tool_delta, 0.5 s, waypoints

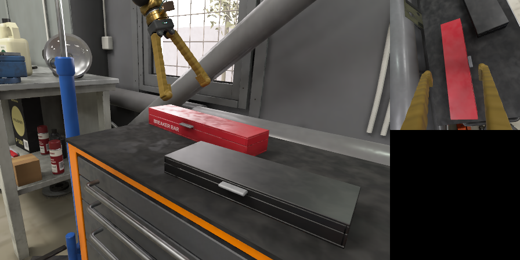R -21 103 781, 43 88 -19, -71 20 -67, 140. Camera 1106, 1 29 96, 100 -4 0

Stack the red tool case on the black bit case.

R464506577480498490500
